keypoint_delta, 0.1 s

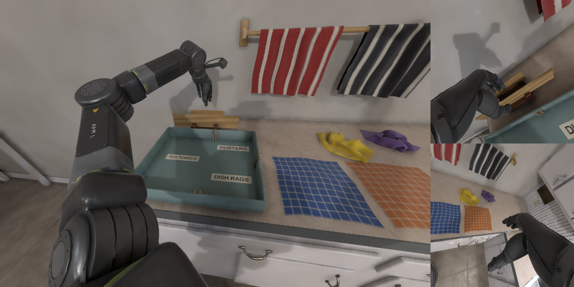R 464 -55 24, 0 100 0, 71 0 71, 96, tips 15 -12 123, 21 106 124, 4 106 125, -13 107 122, -28 104 102. L -44 246 667, 0 100 -1, -17 -1 -99, 41, tips 15 -20 124, 21 -75 125, 4 -78 125, -12 -76 122, -28 -79 110. Base. Head 45 35. Camera 434, -2 60 80, 100 3 0

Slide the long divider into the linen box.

R500500500500500500500500500 L488523516501500507497500498t500500500i500502500m500501500r500501500l500501500 B500500500
